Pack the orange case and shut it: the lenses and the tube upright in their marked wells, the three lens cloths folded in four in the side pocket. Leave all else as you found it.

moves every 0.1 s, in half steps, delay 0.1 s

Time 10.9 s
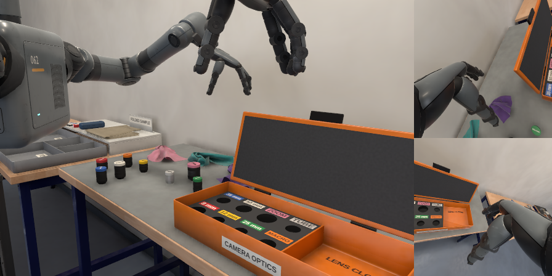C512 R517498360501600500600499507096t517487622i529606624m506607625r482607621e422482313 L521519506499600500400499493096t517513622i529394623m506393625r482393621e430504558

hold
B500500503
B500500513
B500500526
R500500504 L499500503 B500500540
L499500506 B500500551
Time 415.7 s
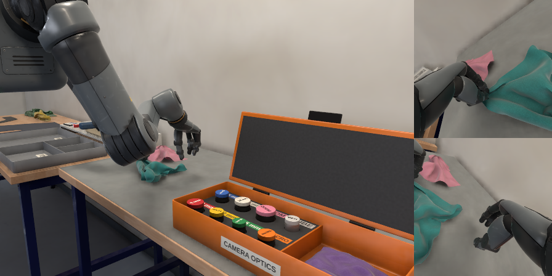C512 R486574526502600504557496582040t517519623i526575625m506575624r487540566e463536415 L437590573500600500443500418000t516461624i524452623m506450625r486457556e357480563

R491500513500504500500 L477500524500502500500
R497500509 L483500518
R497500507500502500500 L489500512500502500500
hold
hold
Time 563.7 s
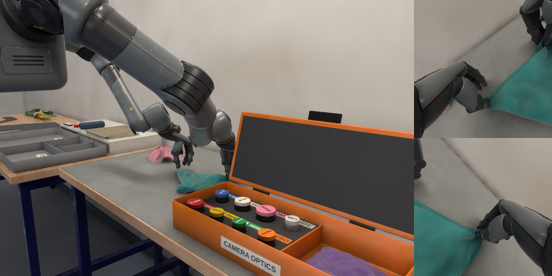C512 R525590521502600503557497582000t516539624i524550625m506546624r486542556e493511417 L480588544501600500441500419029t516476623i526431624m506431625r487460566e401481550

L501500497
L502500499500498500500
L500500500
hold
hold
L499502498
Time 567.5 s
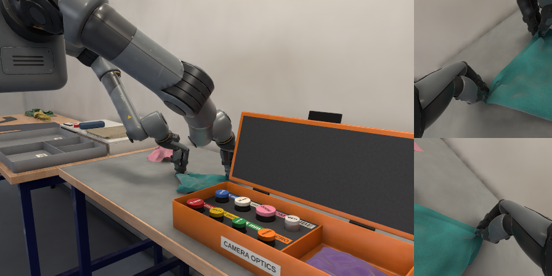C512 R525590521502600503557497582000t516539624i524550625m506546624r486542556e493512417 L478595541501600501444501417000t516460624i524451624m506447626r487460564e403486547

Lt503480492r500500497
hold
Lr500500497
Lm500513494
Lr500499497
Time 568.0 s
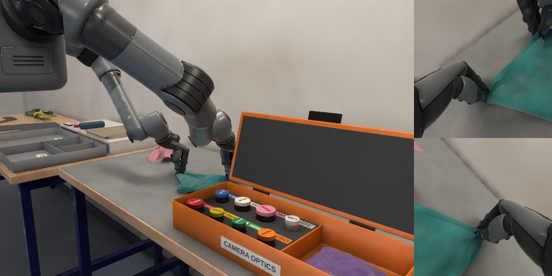C512 R525590521502600503557497582000t516539624i524550625m506546624r486542556e493512417 L478595541501600501444501417000t516460624i524451624m506447626r487459560e403486547

hold
Lr500499498
L499500498r500499498
L500498500500502500500r500499499
L499494503500504500500r500499499
L499488506500508500500t503479492
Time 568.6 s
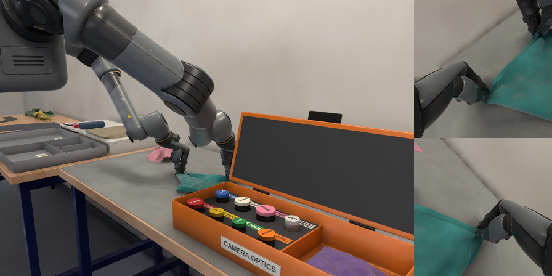C512 R525590521502600503557497582000t516539624i524550625m506546624r486542556e493512417 L478595541501600501443501418000t516460624i524452624m506448626r487458557e402486548

L500484507500510500500
L499484510502510499500m500513493
L500486507502508499500
L500488507500506500500
L500492504500504500500
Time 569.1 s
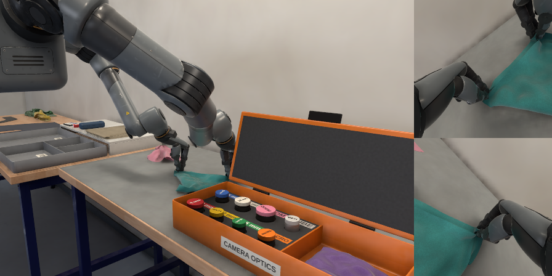C512 R525590521502600503557497582000t516539624i524550625m506546624r486542556e493512417 L478591543501600501437502423000t516460624i524452624m506448626r486457556e400482550

hold
L500500500
hold
hold
R494492499 L499494503500502500500
R492484498500502500500 L497486507502504499500
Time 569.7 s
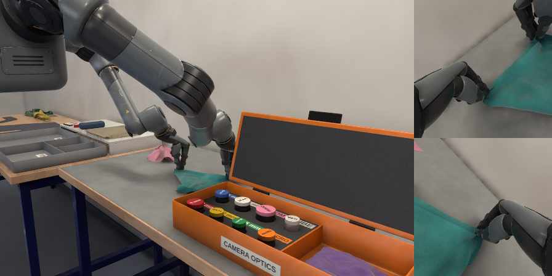C512 R525589521502600503557497582000t516539624i524550625m506546624r486542556e493511417 L478590543501600501435502424000t516460624i524452624m506448626r486457556e400481551

R487476499502504499500 L496476512502504499500
R483468499 L495470515502506499500e487470513
R480464499502502499500 L495466515501508497500e485468514
R480466499500504500500 L494468516502508499500e487472513
R480466499500504500500 L496466517502506499500e484472512
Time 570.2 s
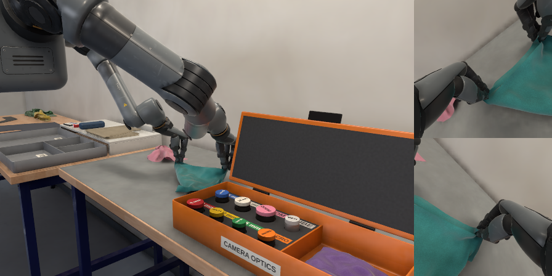C512 R521582521503600504559495580000t516539624i524550625m506546624r486542556e494510414 L477583547503600502432503427000t516460624i524452624m506448626r486457556e397476553

R483466499500504500500 L495468515502506499500e481472512
R486472500 L497474514502506499500e487480509
R489482498500502500500 L497484509e492488505
R494490499 L498490504500502500500e495492503
Le498494501
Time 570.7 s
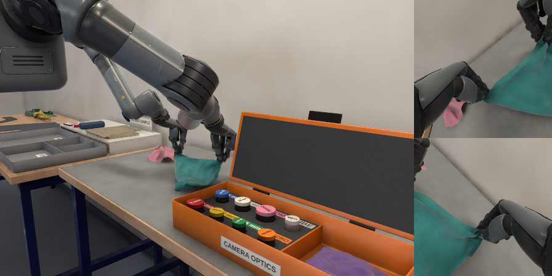C512 R517575521503600504562495579000t516539624i524550625m506546624r486542556e496509411 L476577550503600503428505431000t516460624i524452624m506448626r486457556e393470556

hold
hold
L500500500
R496494500 L498494501
R492486498 L498484504502502499500
R489476498502502499500 L494474506
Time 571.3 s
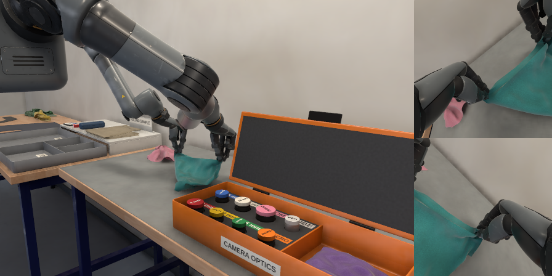C512 R516574521503600504562495579000t516539624i524550625m506546624r486542556e496508411 L476576550503600503428505431000t516460624i524452624m506448626r486457556e393468557

R486470497502504499500 L491468508501504497500
R483462496502504499500 L489458509501506497500
R479454497502504499500e508486490 L489452512502506499500e477460508
R476452496502504499500e509484492 L489448512502506499500e477456505
R478452495502504499500e507486493 L489450512502506499500e473460506
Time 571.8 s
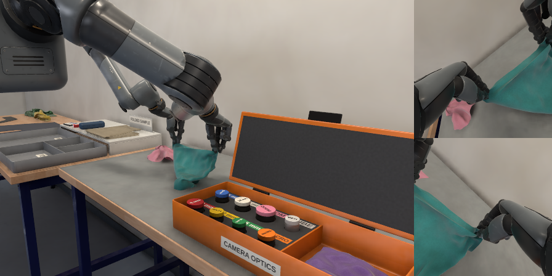C512 R512564520504600505564493576000t516539624i524550625m506546624r486542556e497506408 L474565553505600505425507434000t516460624i524452624m506448626r486457556e386460559

R481450496502504499500 L490448514e468460506
R481450500501504497500 L491448513502504499500e473462503
R486452504 L493450514502504499500e477466501
R490450506502502499500 L496450517502504499500e478468500
R494452509502502499500 L501450516502504499500e476466499
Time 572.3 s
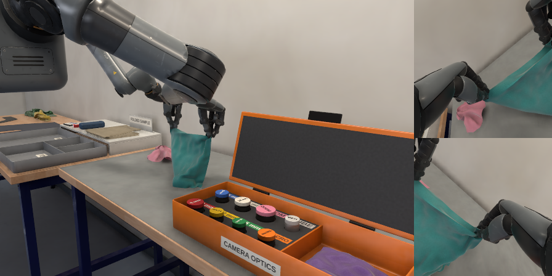C512 R507551520506600506566491574000t516539624i524550625m506546624r486542556e499503408 L471551557507600506423509437000t516460624i524452624m506448626r486457556e379450560

R499450513502502499500 L504450517e472474501
R500448514502502499500 L503450519501502497500e471486502
R500450514 L503450519501502497500e472484501
R500456514501500497500 L503456515502502499500e482480497
R500462512 L503464512502502499500e488480496
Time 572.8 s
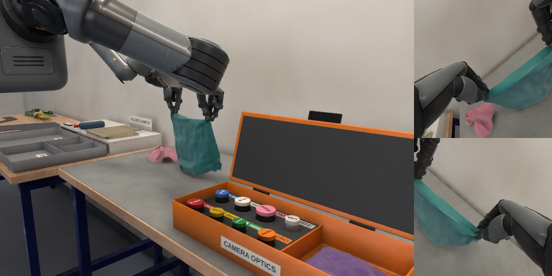C512 R507538524507599508567489573000t516539624i524550625m506546624r486542556e501499412 L472538562509599506421511439000t516460624i524452624m506448626r486457556e373445560

R502472506502502499500 L503472508
R500482504 L502480506
R499490503
hold
hold
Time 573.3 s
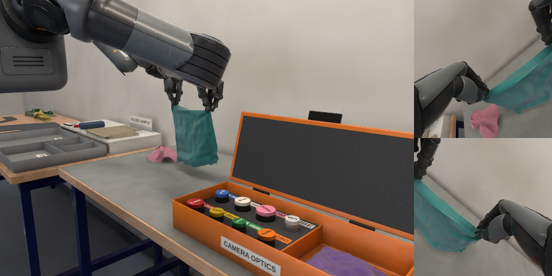C512 R507533525508599509568488572000t516539624i524550625m506546624r486542556e502497414 L473533563509599507421512440000t516460624i524452624m506448626r486457556e371442559

hold
L500498500
hold
hold
hold
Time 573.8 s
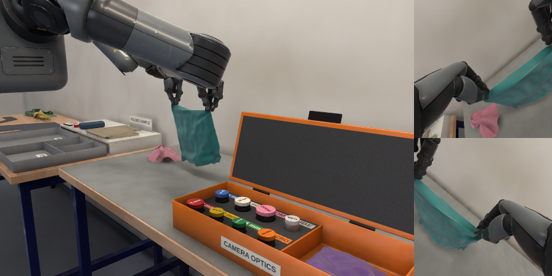C512 R507533525508599509568488572000t516539624i524550625m506546624r486542556e502497414 L473533563509599507421512440000t516460624i524452624m506448626r486457556e371442559

hold
hold
hold
hold
hold
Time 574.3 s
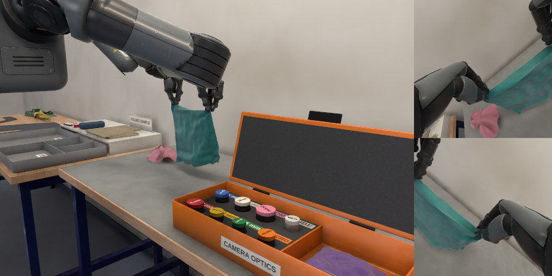C512 R507533525508599509568488572000t516539624i524550625m506546624r486542556e502498414 L473533563509599507421512440000t516460624i524452624m506448626r486457556e371442559

hold
hold
hold
R505504504 L505506504502502499500
R511510510502498499500 L511510510
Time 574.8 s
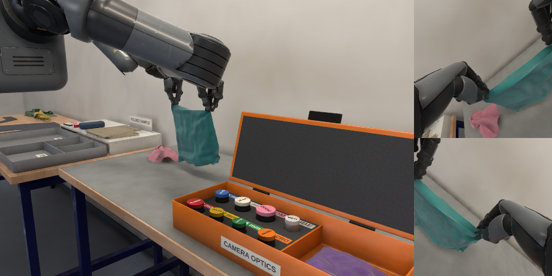C512 R507533525508599509568488572000t516539624i524550625m506546624r486542556e502498414 L473533563510599507421512440000t516460624i524452624m506448626r486457556e371443559

R520518516503498498500 L518518517501502497500
R526524522503498498500 L524522523502502496500
R528532525502496496500 L529530527504504495500
R528538525504496495500 L529540527504504495500
R511548510505498497500 L514550515502502496500e518540505
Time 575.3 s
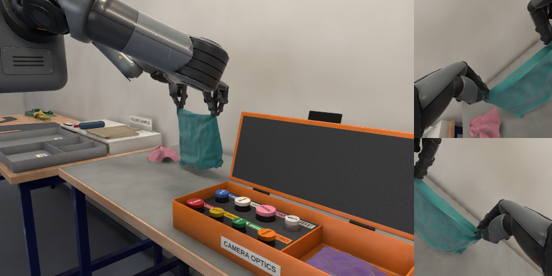C512 R513539530510599511566485574000t516539624i524550625m506546624r486542556e500500417 L479539569512599509420515443000t516460624i524452624m506448626r486457556e376450560

R493554493505498497500 L496554498501502494500e503544508
R480554480505498497500 L479552482e489542509
R471550473 L469548474502500496500e488540508
R467548471502500499500 L467548471
R469548470501500497500 L468548473502500496500
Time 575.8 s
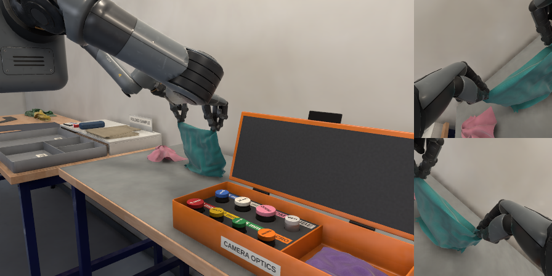C512 R510553528512598515564481574000t516539624i524550625m506546624r486542556e497507411 L476553566516598511420519444000t516460624i524452624m506448626r486457556e375460562

R467548471502500499500e487522473 L468548473
R466544469e488518474 L466544469
R464540466e487518473 L464542466
R461536465e484520472 L461538465
R460536464e483518473 L461534465
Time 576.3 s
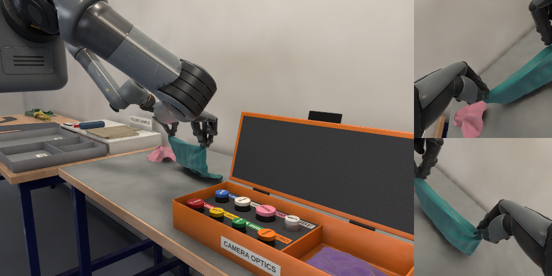C512 R501564519513598516564480574000t516539624i524550625m506546624r486542556e493513404 L467565558517598512420521444000t516460624i524452624m506448626r486457556e371469563

R460534464e483516473 L460534464
R461534465e483516473 L461536465
R460536464500500500500e483516473 L460536464
R460532464e483516473 L460532464
R459528462e483514473 L457528463
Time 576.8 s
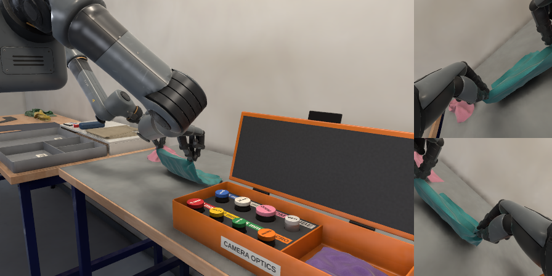C512 R491573511513598515564480574000t516539624i524550625m506546624r486542556e489516398 L457573550517598512420520444000t516460624i524452624m506448626r486457556e368474563

R455524460e482512471 L456524462
R455518460e482508471 L455520460
R455516460e483506470 L455516460
R454514458e483506470 L453514456
R454512458e483506470 L453512456
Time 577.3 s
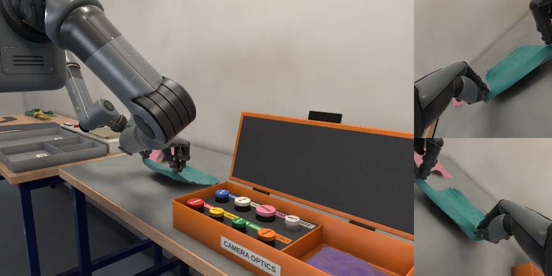C512 R478579499514598516564479574000t516539624i524550625m506546624r486542556e483519388 L444580538517598512420521444000t516460624i524452624m506448626r486457556e363480563

R454510458e482506471 L454510458
R451510458e482504471 L452512459e472528494
R454512458 L455512460e467532493
R458510465 L458510465e478526492
R467508471 L467508471e491518494
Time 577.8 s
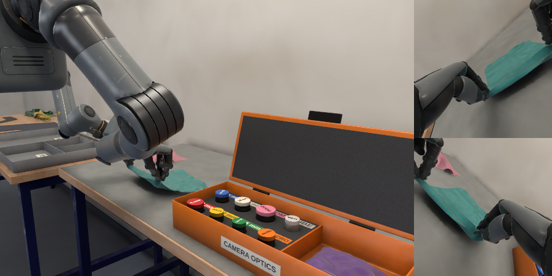C512 R466582488514598516564479574000t516539624i524550625m506546624r486542556e478520381 L432583527517598511420520444000t516460624i524452624m506448626r486457556e357487561

R477506479 L477506479
R483506485 L483506485
R490504492
L496500498500498500500
hold
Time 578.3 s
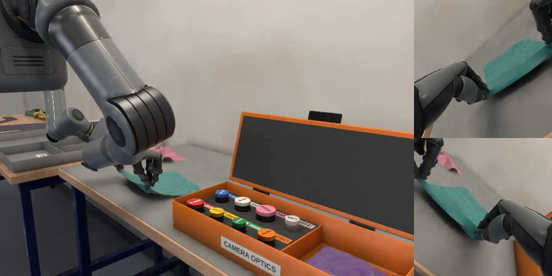C512 R461584484514598516564479574000t516539624i524550625m506546624r486542556e477521379 L427584522517598512420520444000t516460624i524452624m506448626r486457556e356489561

L500500500500500500500
L502500499
hold
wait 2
R503498501500502500500 L504498502
R507496503500504500500 L512496507500502500500
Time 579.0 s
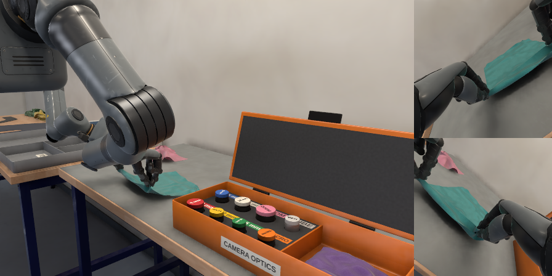C512 R461583484514598515565479574000t516539624i524550625m506546624r486542556e477521379 L427584522517598512420520444000t516460624i524452624m506448626r486457556e356489561

R510492505498504501500 L519494511
R513488506498506501500 L523490514498504501500
R517486508498508501500 L530488517499506503500
R519486511498510501500 L535484521499506503500e516476506
R520488513498510501500 L536484520498506501500e518476505
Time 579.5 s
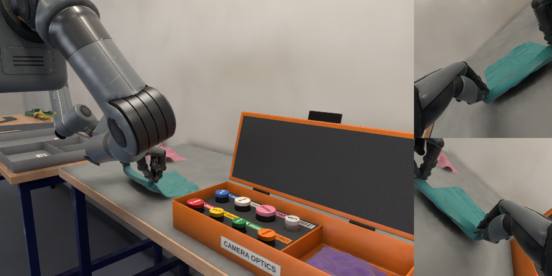C512 R465581486513598513569481570000t516539624i524550625m506545624r486542556e477522381 L434581526516598510417519447000t516460624i524452624m506448626r486457556e358485562

R523490514498510504500 L539484520498506501500e515478505
R525492513498510504500 L539488520499506503500e517482504
R525496513497508502500 L539492520499506503500e517484504
R527500516497506502500 L537496521498506504500e520486501
R529504515497506502500 L540500522498506504500e522490500
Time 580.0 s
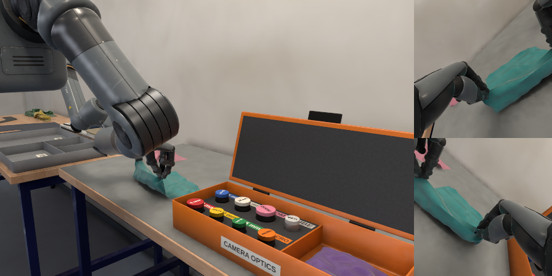C512 R472579489511599510575485564000t517539624i524550625m506545624r486542556e478522385 L444578532514599508414516451000t516460624i524452624m506448626r486457556e363480563

R529506515498506504500 L540504522498504504500e522494500
R527506516498506504500 L539506520498504504500e528494499
R526510514497506502500 L539506520498506504500
R526512514497506502500 L539508520498506504500
R525514513t502519493 L538514518498504504500
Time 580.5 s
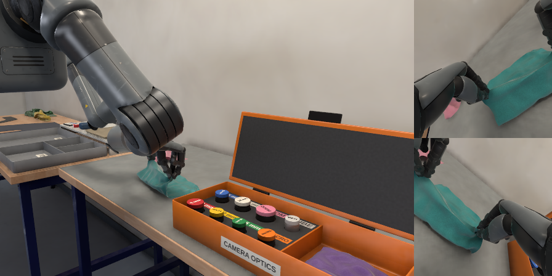C512 R479582493509599506579489560000t517539624i524550625m506545624r486542556e479523389 L455580538510599505411512455000t516460624i524452624m506448626r486457556e370479563

R523516514499504503500 L536516520498504504500
R520520513 L532522517
R518524513499502503500 L531528516499504503500
R518524510498502501500e505500516 L528532513e530516491
R516522511498502501500 L526530514498502501500
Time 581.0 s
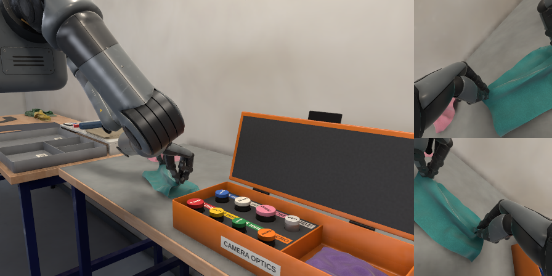C512 R484587496507600505581491559000t517539624i524550625m506545624r486542556e480524393 L464587542508600504410508458000t516460624i524452624m506448626r486457556e377482560

R515520509498502501500 L522528512498502501500
R512518507 L518524510499502503500
R509512506501502502500 L514518507
R507508503 L510512505
hold
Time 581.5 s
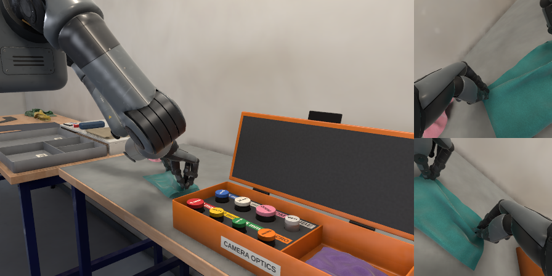C512 R487591498506600505582493557000t517539624i524550625m506545624r486542556e480525395 L468593545506600503409507459000t516460624i524452624m506448626r486457556e381486558

hold
R500500500
hold
L500500500500502500500
R501496502 L500498500
R504494502 L501496502
R505490504499500498500 L503492501501500497500
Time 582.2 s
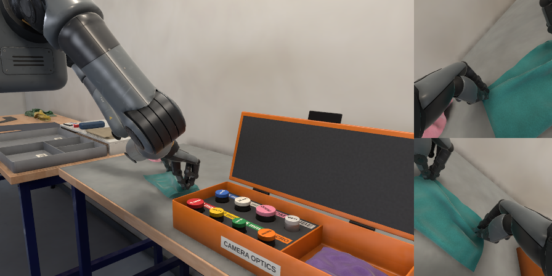C512 R488591498506600505582493557000t517539624i524550625m506545624r486542556e480525395 L469593545506600503409507460000t516460624i524452624m506448626r486457556e381486558

R507488503501500497500 L503488501
R508484505 L504486502
R510482505502500496500 L505484504501500497500
R514484507 L505486504
R518490510 L507488503501500497500
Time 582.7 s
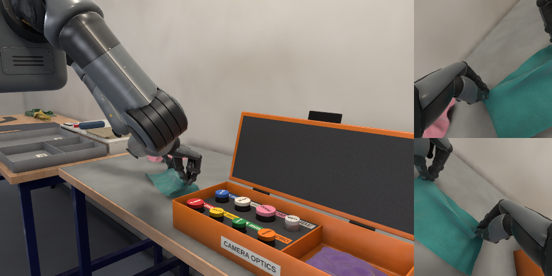C512 R490588500508600505581491557000t517539624i524550625m506545624r486542556e481524395 L470590545508600503409509460000t516460624i524452624m506448626r486457556e380485559

R521496510 L510492505
R521502510 L512500507502500499500
R519506511 L512506507
R516508511e506496510 L510510505e513504494
R508514505e503498508 L506514501
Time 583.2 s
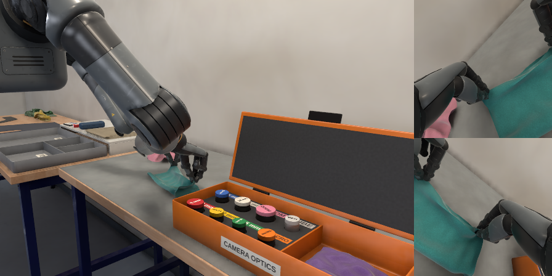C512 R495587503508600506581490557000t517539624i524550625m506545624r486542556e483523398 L473589547510599504409510460000t516460624i524452624m506448626r486457556e382485558

R498520497e496504500 L500516500
R488518493502500499500e492506495 L492516495
R482512490 L490510495
R479508490 L487508494
R479506490 L486508493
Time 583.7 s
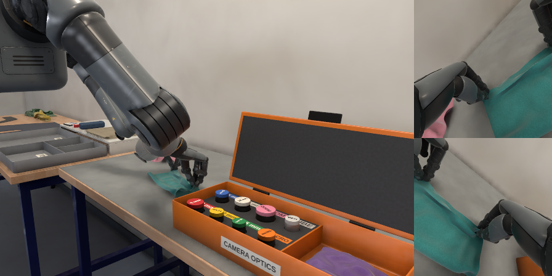C512 R493591501509599506581489557000t517539624i524550625m506545624r486542556e481524397 L472592546510599504409511460000t516460624i524452624m506448626r486457556e381488558

R482506490 L487506491
R485506491 L490504495
R488504493 L493504497
R492502495 L495504496
hold
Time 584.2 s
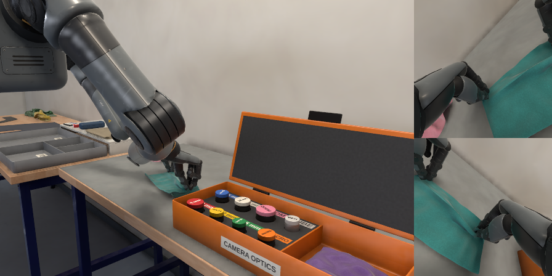C512 R489593499509599506581489557000t517539624i524550625m506545624r486542556e479525396 L469594545510599504409511460000t516460624i524452624m506448626r486457556e380489558

hold
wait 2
R501498502m500494496 L501498502
R504498502502500499500t501512495i500496498m500501498r500500502 L504498502501500497500t502487495i500501499m500506495r500501502
R504498502t500495499i501510501m500515501r500499505 Lt501504499i501487501m500492498r500502506
R504500502501500497500t500483500i502521500m500521501r500496507 L503500501t501518500i502478501m500480500
